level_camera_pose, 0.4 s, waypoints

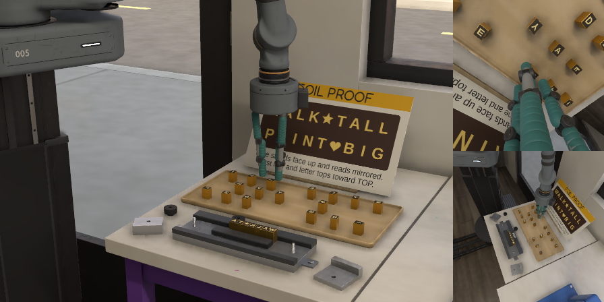R 97 541 1390, 1 100 0, -58 1 -82, 31. Camera 587, 0 34 94, 100 1 0
R524635597501600500442501418031

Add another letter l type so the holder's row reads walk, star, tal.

R524640598501600500442501418017
